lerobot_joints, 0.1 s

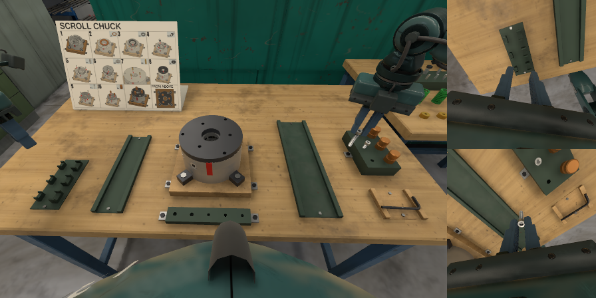R joints 99 57 -95 95 -85 93 -115, 481 -316 1011, 0 -1 -100, -46 -89 1, 12. L joints 81 79 -69 101 -90 102 -8, 409 443 1027, 1 0 -100, -49 -87 -1, 29. Torso joints 402. Base. Head 2 47. Camera 109 2 1330, 68 2 -73, 3 -100 0
{"right_j1.pos": 99.3, "right_j2.pos": 57.4, "right_j3.pos": -95.1, "right_j4.pos": 94.8, "right_j5.pos": -85.1, "right_j6.pos": 92.8, "right_j7.pos": -115.3, "right_grip.pos": 11, "left_j1.pos": 80.7, "left_j2.pos": 79.4, "left_j3.pos": -68.7, "left_j4.pos": 100.9, "left_j5.pos": -89.8, "left_j6.pos": 101.6, "left_j7.pos": -8.3, "left_grip.pos": 26, "t1.pos": 402.0, "forward.pos": 0.0, "left.pos": 0.0, "turn_left.pos": 0.0, "pan.pos": 1.6, "tilt.pos": 47.0}

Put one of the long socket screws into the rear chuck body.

{"right_j1.pos": 99.7, "right_j2.pos": 49.9, "right_j3.pos": -92.8, "right_j4.pos": 96.2, "right_j5.pos": -83.2, "right_j6.pos": 94.4, "right_j7.pos": -116.3, "right_grip.pos": 0, "left_j1.pos": 80.6, "left_j2.pos": 79.4, "left_j3.pos": -68.7, "left_j4.pos": 100.9, "left_j5.pos": -89.8, "left_j6.pos": 101.5, "left_j7.pos": -8.3, "left_grip.pos": 26, "t1.pos": 402.0, "forward.pos": 0.0, "left.pos": 0.0, "turn_left.pos": 0.0, "pan.pos": 1.7, "tilt.pos": 47.0}
